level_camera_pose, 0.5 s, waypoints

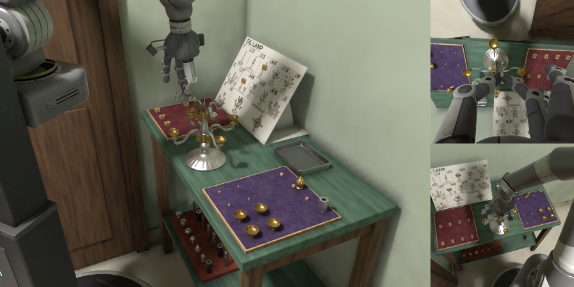R -90 450 1082, 3 100 8, -42 -6 90, 0, tips 0 -14 175, 30 95 176, 0 10 178, -30 95 176. Base. Camera 712, 0 51 86, 100 1 0
R477612520503600508458494590000t500500500i500500500m500500500r500500500 B500500500

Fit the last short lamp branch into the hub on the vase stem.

R484620518500599511450490586000t500512495m500482491 B501500500
